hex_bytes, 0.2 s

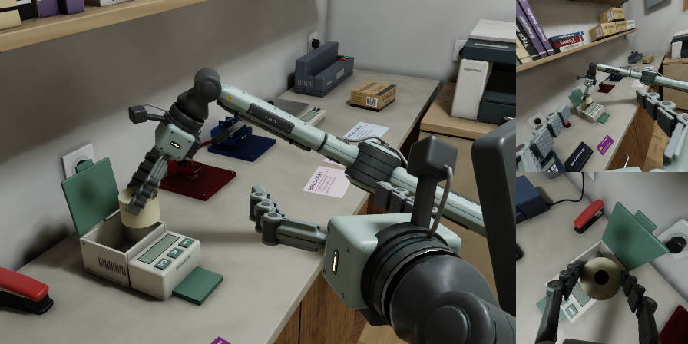R -224 460 800, -56 82 -12, -20 0 98, 70. L 62 243 425, -25 15 96, 97 10 24, 116. Camera 609, 0 46 89, 100 0 0

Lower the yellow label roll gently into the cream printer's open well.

8957FE92080A7FA80272A800801801800800800000
